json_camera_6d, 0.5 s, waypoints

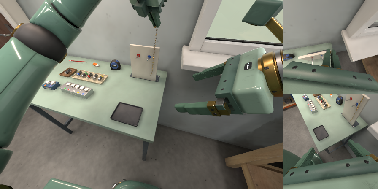R 125 -10 241, -49 14 86, 59 -67 45, 110. L 58 -283 374, 43 11 89, 76 49 -43, 5. Camera 1237, 0 -68 -74
{"right": {"position": [0.125, -0.010, 0.241], "rotation": [-0.645, -0.725, -0.243, 0.590, -0.674, 0.445], "gripper": 0.110}, "left": {"position": [0.058, -0.283, 0.374], "rotation": [0.486, -0.865, -0.124, 0.760, 0.489, -0.429], "gripper": 0.005}}

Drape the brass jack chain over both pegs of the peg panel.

{"right": {"position": [0.125, -0.010, 0.241], "rotation": [-0.645, -0.725, -0.244, 0.590, -0.674, 0.445], "gripper": 0.110}, "left": {"position": [0.058, -0.283, 0.374], "rotation": [0.486, -0.865, -0.124, 0.760, 0.489, -0.429], "gripper": 0.000}}
